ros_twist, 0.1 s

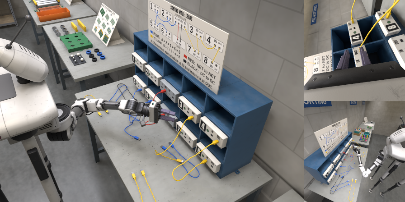R 764 -167 284, 66 -75 -3, 2 5 -100, 32. Base. Camera 176 -976 1173, 39 68 -62, 87 -50 0

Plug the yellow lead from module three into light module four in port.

twist: {linear: {x: 0.006, y: -0.065, z: -0.131}, angular: {x: 0.92, y: -0.20, z: -0.14}}
gripper: {position: 0.032}
cmd_vel: {linear: {x: 0.000, y: 0.000}, angular: {z: 0.00}}
